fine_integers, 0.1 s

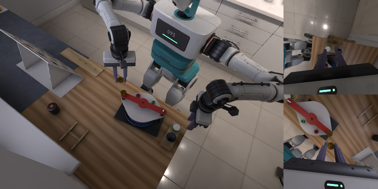R 478 -29 1019, 0 0 -100, 75 -66 0, 29. L 410 350 997, 0 0 -100, 88 47 0, 34. Base. Camera 795 337 1647, -44 -31 -84, -68 73 8
47768,-2939,101886,28569,12979,-43,2889,40975,35031,99713,-16134,-26923,-7,3388,0,0,0

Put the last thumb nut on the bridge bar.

47808,-2080,102339,28491,13200,59,44,40963,35011,99723,-16138,-26929,6,3388,-1,-1,-1
